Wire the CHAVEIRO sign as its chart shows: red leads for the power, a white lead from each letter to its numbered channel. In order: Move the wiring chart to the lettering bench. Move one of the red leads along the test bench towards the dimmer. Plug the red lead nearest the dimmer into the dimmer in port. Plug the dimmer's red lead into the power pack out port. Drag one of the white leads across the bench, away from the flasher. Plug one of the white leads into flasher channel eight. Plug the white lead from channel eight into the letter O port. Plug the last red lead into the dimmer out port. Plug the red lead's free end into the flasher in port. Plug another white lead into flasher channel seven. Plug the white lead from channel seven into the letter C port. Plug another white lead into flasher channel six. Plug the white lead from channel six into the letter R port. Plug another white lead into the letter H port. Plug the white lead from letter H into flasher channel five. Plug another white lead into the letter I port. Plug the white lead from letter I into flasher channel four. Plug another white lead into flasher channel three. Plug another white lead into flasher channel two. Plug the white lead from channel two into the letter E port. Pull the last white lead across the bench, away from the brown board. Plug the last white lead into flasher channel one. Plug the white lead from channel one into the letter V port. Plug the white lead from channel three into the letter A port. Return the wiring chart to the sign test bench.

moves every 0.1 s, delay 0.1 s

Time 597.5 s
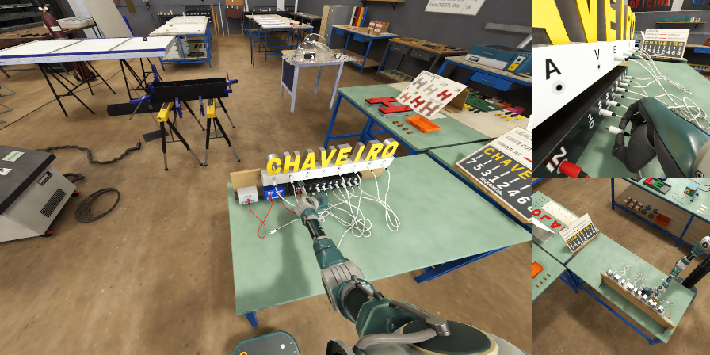C545 R560690392502580560597485517001t518534607i519555609m507545563r489543556l478542551e544633279 E489546

Rm500499501r500499501l500499501
R499499502499501500500
R497499506497502499500
R495499511496503499500
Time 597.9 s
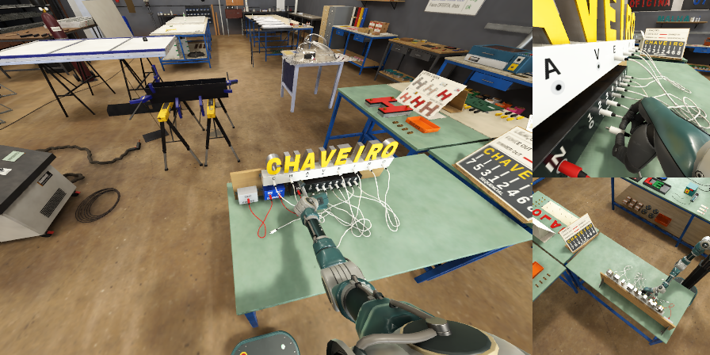C545 R560690393502580559597485517001t517534607i518555609m507545564r490542557l478541551e543633280 E489546

R495499513496503499500
R496498511
R497498507499501500500
R498498505
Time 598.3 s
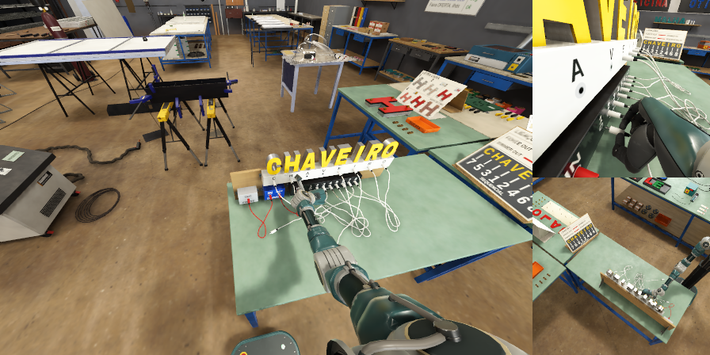C545 R559690398505583555598485514001t517534607i518555609m507544564r490542557l478541552e540628288 E489546

R498499504
R499499503
hold
Rt501505498m500500501r500500501l501500501
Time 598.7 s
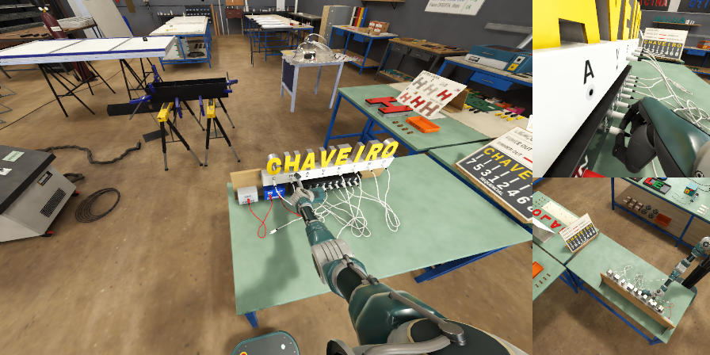C545 R559690400505584555598485514001t517534607i518556609m507544564r490542557l478541552e538625292 E489546

Rt501506498i501494496
R499498500i501493496m500501500r500501500l501500500
Rt502508497i502492495m500501499r500501499l500501499
R498497500t502509496r500501498
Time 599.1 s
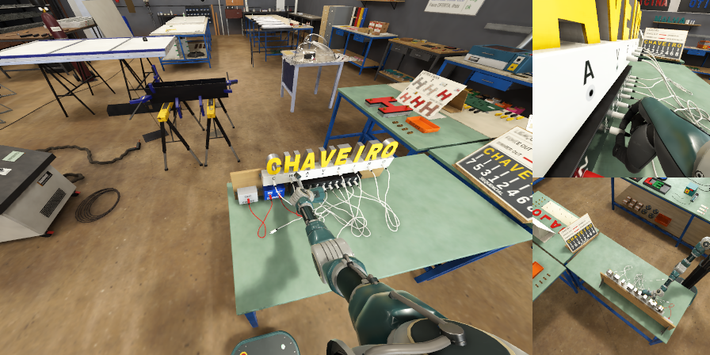C545 R559690400505584555598485514001t517534607i518556609m507544565r490542558l478541552e538625292 E489546

R497496500i502491494m500500499
R497496501
Ri501491495
hold
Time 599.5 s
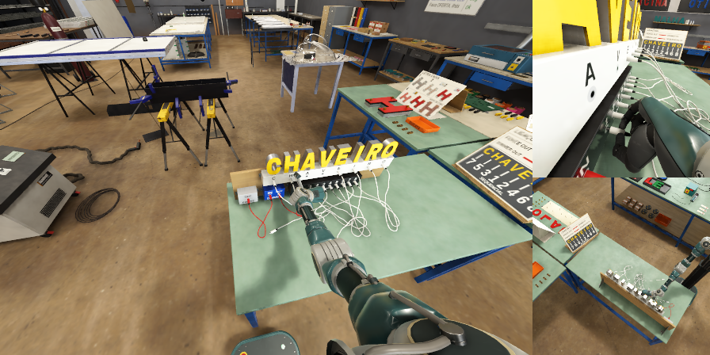C545 R558690401505584555598485514001t517534607i519556609m507545563r490543556l478542551e538625293 E489546

R498497500
hold
hold
hold
